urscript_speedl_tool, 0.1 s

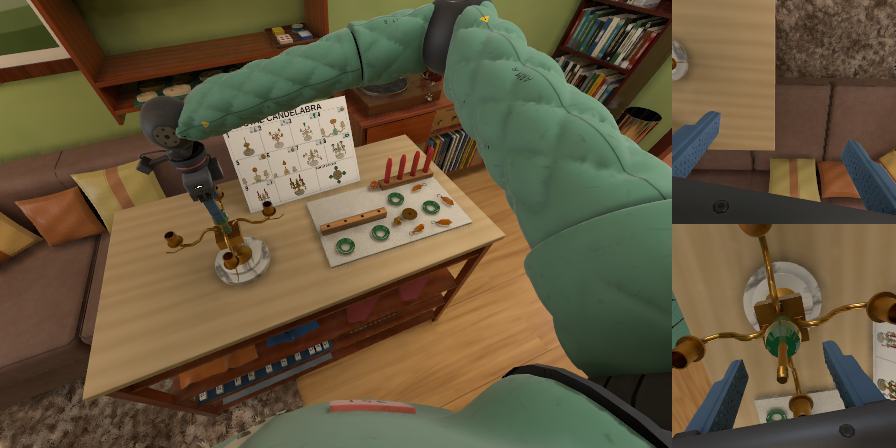R -296 455 435, 0 100 1, -40 -1 92, 68. L -717 150 288, 0 100 0, -99 0 -16, 110. Base. Head -9 50. Camera 707, -2 78 63, 100 3 0

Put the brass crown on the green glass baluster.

speedl(in_tool([-0.164, -0.015, -0.016, 0.00, 0.00, 0.00]), a=5) # right
rq_move(89) # right
speedl(in_tool([0.000, 0.000, 0.000, 0.00, 0.00, 0.00]), a=5) # left
rq_move(0) # left
set_base([0.000, 0.000, 0.00])
set_head([0.00, 0.00])
